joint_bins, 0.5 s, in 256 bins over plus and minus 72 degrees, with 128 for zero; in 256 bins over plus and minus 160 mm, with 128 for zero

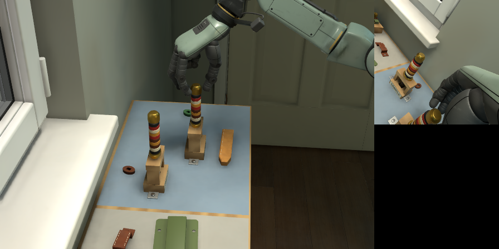R joints -4 -2 118 21 -85 -32, 509 118 186, 0 0 -100, 77 64 0, 29, tips 19 32 149, 30 80 150, 8 80 150, -13 49 80. Torso joints 772. Camera 33 1152 813, 37 -76 -54, -90 -43 0

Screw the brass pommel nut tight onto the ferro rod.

128 128 128 128 128 128 41 128 132 128 128 124 128 128 123 128 128 128 128 128
